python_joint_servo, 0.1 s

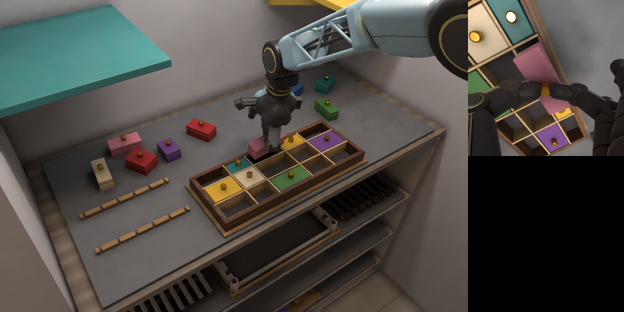R joints -23 34 -39 101 26 43 19, 765 -90 109, 18 -9 -98, 69 -70 19, 9, tips 0 -18 157, 30 94 176, 0 14 159, -30 94 176. Torso joints 441. Camera 316 611 793, 46 -58 -67, -78 -63 0
arm.servo_j([-0.398, 0.589, -0.678, 1.762, 0.445, 0.751, 0.329])
arm.gripper.move(0.009)
arm.move_thumb(0.000, -0.018, 0.157)
arm.move_index(0.030, 0.094, 0.176)
arm.move_middle(0.000, 0.014, 0.159)
arm.move_ring(-0.030, 0.094, 0.176)
torso.move(0.441)

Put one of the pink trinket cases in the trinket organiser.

arm.servo_j([-0.404, 0.594, -0.679, 1.767, 0.450, 0.736, 0.342])
arm.gripper.move(0.000)
arm.move_thumb(0.000, -0.008, 0.151)
arm.move_middle(0.000, -0.004, 0.149)
